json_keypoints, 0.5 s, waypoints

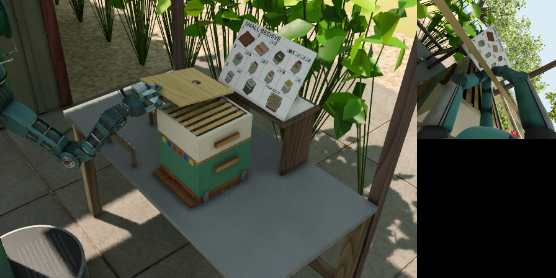R 620 -253 386, 99 4 13, -3 -86 51, 3, tips 0 -4 151, 16 9 153, -6 3 151. Base. Camera -105 -1653 1360, 45 66 -61, 83 -56 1
{"arm": {"points": [501.2, -258.2, 371.0, 620.5, -243.3, 380.1, 619.8, -263.1, 391.9], "thumb": [0.0, -4.5, 151.2], "index": [16.1, 9.3, 153.5], "middle": [-5.6, 3.2, 150.8]}, "base": [0.0, 0.0, 0.000]}

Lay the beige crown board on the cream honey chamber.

{"arm": {"points": [471.6, -376.1, 383.1, 591.7, -346.5, 378.1, 590.5, -399.9, 407.8], "thumb": [0.0, 25.8, 126.9], "index": [-23.7, -13.7, 117.1], "middle": [29.6, -16.9, 114.1]}}
